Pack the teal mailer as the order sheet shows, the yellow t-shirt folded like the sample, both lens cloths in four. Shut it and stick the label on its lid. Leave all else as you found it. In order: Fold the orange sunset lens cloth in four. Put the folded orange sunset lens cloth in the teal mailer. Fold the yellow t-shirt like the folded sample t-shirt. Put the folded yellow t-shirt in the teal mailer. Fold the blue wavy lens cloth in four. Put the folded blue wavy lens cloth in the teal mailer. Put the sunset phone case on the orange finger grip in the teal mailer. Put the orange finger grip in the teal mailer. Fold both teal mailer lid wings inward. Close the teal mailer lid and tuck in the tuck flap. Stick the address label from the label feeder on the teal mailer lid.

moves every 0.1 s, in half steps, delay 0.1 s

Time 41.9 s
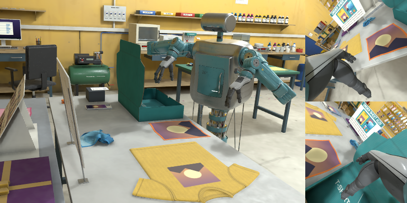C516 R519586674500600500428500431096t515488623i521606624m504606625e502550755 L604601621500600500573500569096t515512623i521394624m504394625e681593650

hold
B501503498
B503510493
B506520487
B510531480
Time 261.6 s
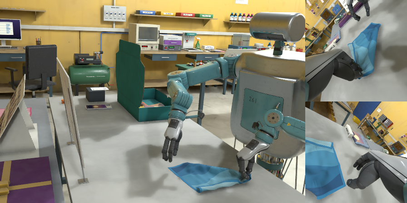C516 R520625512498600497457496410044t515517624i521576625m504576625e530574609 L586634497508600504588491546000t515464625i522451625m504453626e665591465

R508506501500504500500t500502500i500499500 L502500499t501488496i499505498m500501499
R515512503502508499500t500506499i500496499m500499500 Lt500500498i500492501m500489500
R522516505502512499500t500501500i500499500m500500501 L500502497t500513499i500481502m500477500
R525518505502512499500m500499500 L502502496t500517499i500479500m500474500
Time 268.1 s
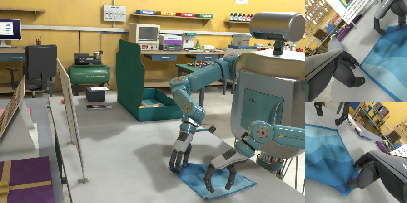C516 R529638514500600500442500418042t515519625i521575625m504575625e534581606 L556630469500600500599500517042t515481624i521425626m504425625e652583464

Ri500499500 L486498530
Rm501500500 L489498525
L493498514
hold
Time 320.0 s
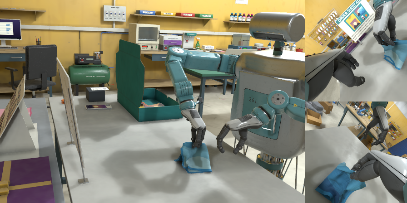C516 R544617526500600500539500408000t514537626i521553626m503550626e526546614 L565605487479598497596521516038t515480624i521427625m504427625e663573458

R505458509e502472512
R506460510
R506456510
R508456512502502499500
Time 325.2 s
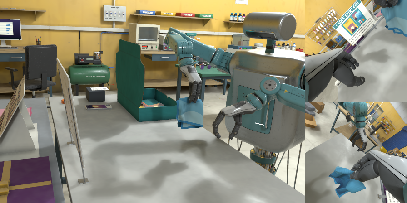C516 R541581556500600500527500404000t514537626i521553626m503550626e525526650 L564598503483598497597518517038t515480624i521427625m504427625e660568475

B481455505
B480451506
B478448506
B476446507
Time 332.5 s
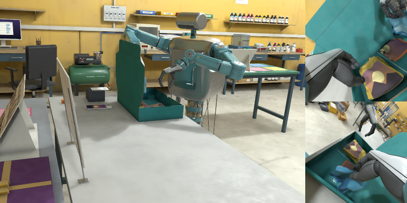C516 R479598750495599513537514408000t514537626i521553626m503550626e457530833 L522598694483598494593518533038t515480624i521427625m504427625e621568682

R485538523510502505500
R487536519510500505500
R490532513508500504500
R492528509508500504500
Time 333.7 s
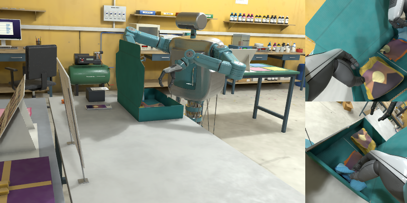C516 R476614753489596527535529411000t514537626i521553626m503550626e457534827 L521598694483598494593518533038t515480624i521427625m504427625e621568682

R511514472504500502500
R511514472504500502500
R509514474504500502500
R509514477504500502500
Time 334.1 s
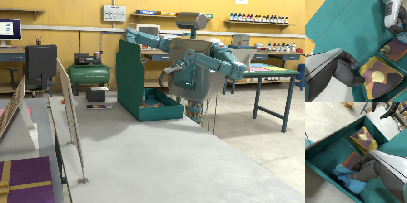C516 R478617748488594531535533412000t514537626i521553626m503550626e459535819 L521598694483598494593518533038t515480624i521427625m504427625e620568682

R507516478505500503500
R507516478505500503500
R510518478505500503500
R510518478505500503500
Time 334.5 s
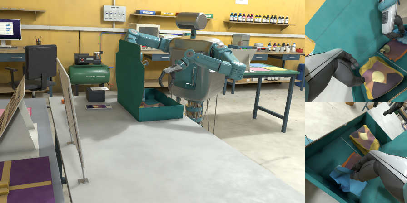C516 R480620743487593534534537414000t514537626i521553626m503550626e461537811 L522598694483598494593518533038t515480624i521427625m504427625e620568682

R509516479504500502500
R507516481504500502500
R507518481504500502500
R509518479505500503500
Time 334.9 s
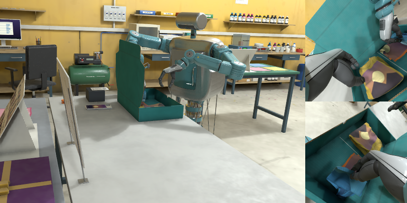C516 R482624739485591538534541415000t514537626i521553626m503550626e464540805 L521598695483598494593518533038t515480624i521427625m504427625e620568682

R509520479505500503500
R507520478505500503500
R507518481504500502500
R509516482504500502500
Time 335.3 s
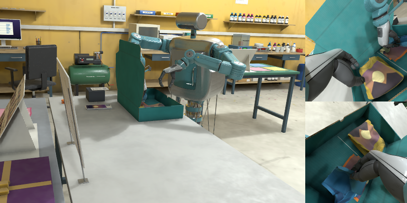C516 R483628735484589542533545417000t514537626i521553626m503550626e468543798 L522598694483598494593518533038t515480624i521427625m504427625e620568682

R507512486
R504510489503500500500e507520489
Re500516497
hold
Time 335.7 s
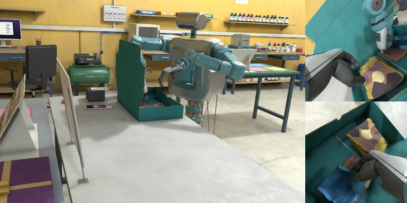C516 R484630732483588544533547418000t514537626i521553626m503550626e470547794 L522598694483598494593518533038t515480624i521427625m504427625e621568682

R500500500
hold
hold
R502502496498500501500
R502502490497500500500
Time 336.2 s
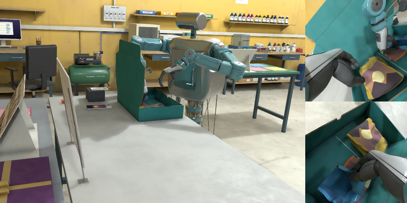C516 R484630732483588544532547418000t514537626i521553626m503550626e470548794 L521598694483598494593518533038t515480624i521427625m504427625e620569682

R505502485495500497500
R509502482492500496500
R509502482493500498500
R509502482493500498500
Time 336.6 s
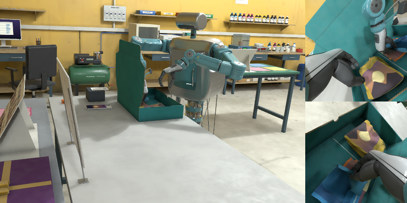C516 R485631729484590540533543416000t514537626i521553626m503550626e470549793 L521598694483598494593518533038t515480624i521427625m504427625e620569682

R505502485495500497500
R504502489496500498500
hold
hold
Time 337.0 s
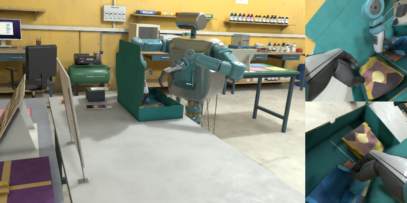C516 R487631725486592537534540415000t514537626i521553626m503550626e471550793 L521598694483598494593518533038t515480624i521427625m504427625e620569682

hold
hold
R499500498495500497500t502518494i499490496m502494497
R500500497488500495500t502509497i499499499m501502499
R502500499485500495500t501494499i500514501m501515500
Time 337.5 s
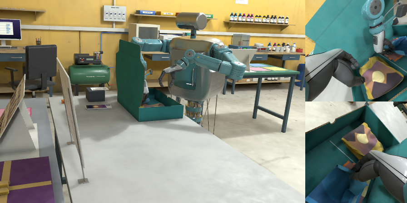C516 R487631725486592536534539414000t514537626i521553626m503550626e470550793 L521598694483598494593518533038t515480624i521427625m504427625e620569682

R502498499484500493500t501486499i500517500m500519499
R502498496484500493500t500483499i500518499m500515499
R502500493484500493500t500489500i500509499m500510500
R504500492484500493500
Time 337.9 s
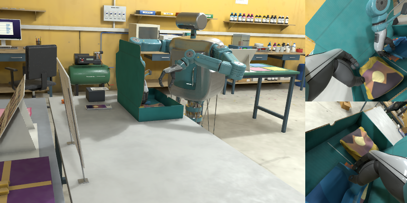C516 R487631724490597524535526410026t515526625i521568626m504567625e467551798 L522598694483598494593518533038t515480624i521427625m504427625e621569682

R505500490484500493500m500502500
R502500490486500493500
R502498490488500495500
R504498492488500495500
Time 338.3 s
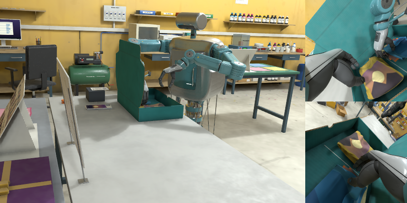C516 R488631722495599513536514408035t515522625i521572625m504571625e464553802 L522598695483598494593518533038t515480624i521427625m504427625e621569682

R502500496490500495500e495502510
R502496499493500498500
R500488500496500498500
R501480502496502498500
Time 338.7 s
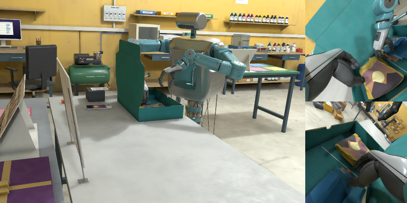C516 R488631720498600507537507407035t515522625i521572625m504571625e463553803 L521598694483598494593518533038t515480624i521427625m504427625e621568682

R501472502
R501468502497502500500
R503466500499502498500
R502466506499504498500
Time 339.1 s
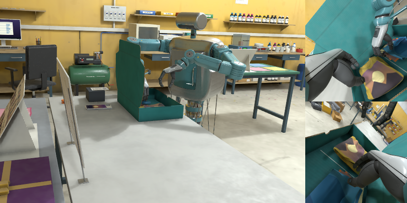C516 R489625721498600504536504407035t515522625i521572625m504571625e462550805 L521598694483598494593518533038t515480624i521427625m504427625e621568682

R502464514499508498500
R501460526497512500500e492456525
R500456534497516500500e492448533
R501454541499520498500e491446542
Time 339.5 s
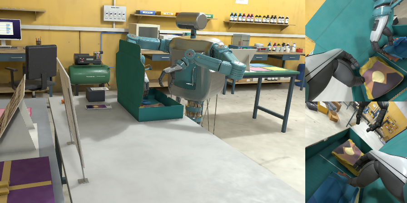C516 R489618723499600502530502405035t515522625i521572625m504571625e461544809 L521598694483598494593518533038t515480624i521427625m504427625e621568682

R500454547499520498500
R499454548500520500500
R499456548500522500500
R499460545500520500500
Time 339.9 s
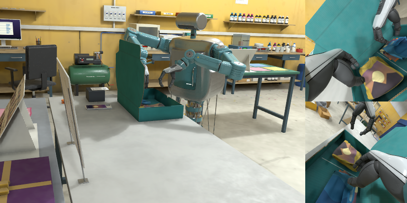C516 R489608733500600501516501401035t515522625i521572625m504571625e459534819 L521598694483598494593518533038t515480624i521427625m504427625e620569682

R500466540499518498500
R500474531500514500500
R501482523500510500500
R500488513
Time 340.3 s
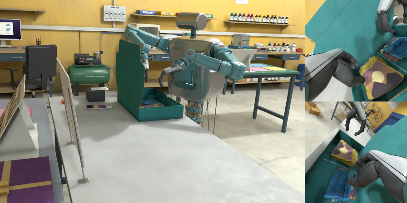C516 R489601741500600500503500400035t515522625i521572625m504571625e458529828 L521598695483598494593518533038t515480624i521427625m504427625e621569682

hold
R500500500
hold
hold
hold
